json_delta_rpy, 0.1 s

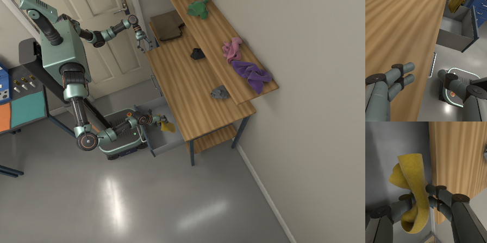R 448 -419 856, 59 5 -81, 81 0 59, 12, tips 0 -22 146, 12 7 147, -12 8 146. L 521 221 910, 10 -72 -68, -96 -24 12, 40, tips 0 29 145, 12 -28 146, -12 -28 146. Base. Camera 417 -1085 2148, 10 43 -90, 93 -35 -6

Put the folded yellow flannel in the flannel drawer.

{"right": {"position": {"x": 0.0, "y": 0.3, "z": -9.5}, "rotation": {"roll": 0.1, "pitch": -0.9, "yaw": 0.0}, "grip": 0.00}}
